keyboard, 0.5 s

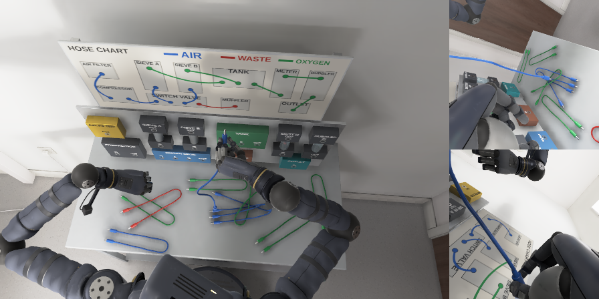R -2 807 397, -21 10 97, -98 1 -21, 0, tips 20 37 124, 16 57 126, 6 45 63, -10 43 56, -22 42 51. L -281 1071 363, 12 91 40, -95 0 30, 14, tips 15 -26 125, 15 -67 125, 6 -44 74, -10 -40 66, -21 -39 60. Base. Camera 1442, 0 91 42, 100 1 0

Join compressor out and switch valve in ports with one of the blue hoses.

R> a10 r12 w2 i4 j1 thumb -2 -16 9 index -4 15 11 L> x1
